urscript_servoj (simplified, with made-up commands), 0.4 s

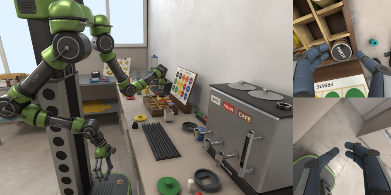R joints -4 -56 130 -3 -49 115, 175 -303 741, 14 -61 -78, -50 -72 48, 12, tips 0 -15 146, 12 14 147, -12 14 147. L joints 35 20 96 -28 -87 -138, 494 567 873, 0 -1 -100, 13 99 -1, 61, tips 0 40 145, 12 -38 147, -12 -39 147. Torso joints 577. Base. Camera 383 -919 1358, -2 94 -34, 100 2 0
right: servoj([-0.0746, -0.9801, 2.2736, -0.0453, -0.8547, 1.9999])
right: rq_move(230)
right: set_thumb([0.000, -0.015, 0.146])
right: set_index([0.012, 0.014, 0.147])
right: set_middle([-0.012, 0.014, 0.147])
left: servoj([0.6029, 0.3526, 1.6751, -0.4867, -1.5234, -2.4106])
left: rq_move(131)
left: set_thumb([0.000, 0.040, 0.145])
left: set_index([0.012, -0.038, 0.147])
left: set_middle([-0.012, -0.039, 0.147])
set_torso([0.577])
set_base([0.000, 0.000, 0.0000])

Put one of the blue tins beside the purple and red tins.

right: servoj([-0.0709, -0.9800, 2.2735, -0.0431, -0.8545, 1.9951])
right: rq_move(231)
right: set_thumb([0.000, -0.015, 0.145])
right: set_index([0.012, 0.013, 0.147])
left: servoj([0.4895, 0.3425, 1.7920, -0.5274, -1.6514, -2.3997])
left: rq_move(130)
left: set_thumb([0.000, 0.039, 0.145])
set_base([0.000, 0.000, 0.0001])
